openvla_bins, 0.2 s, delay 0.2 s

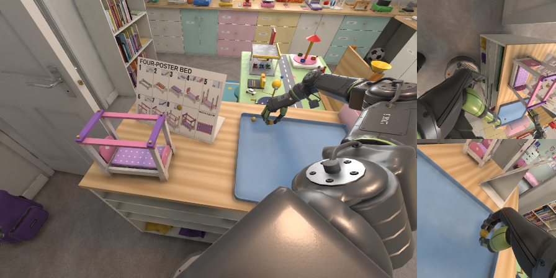R 283 -80 772, 1 65 76, -99 -8 8, 17, tips 15 31 124, 24 64 125, 6 63 126, -10 40 59, -21 40 54. L -460 172 334, 82 -30 49, 22 -62 -75, 96, tips 15 12 123, 21 -106 124, 4 -106 125, -13 -107 122, -28 -104 102. Base. Head -37 49. Camera 612, 0 -65 -76

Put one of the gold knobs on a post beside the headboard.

98 118 109 128 134 137 7 128 128 128 128 128 128 128 128 128 128 128 128 128 128 128 128 128 128 128 128 128 255 128 128 128 128 128 128 128 128 128 128 128 128 128 128 128 128 128 128 128 128
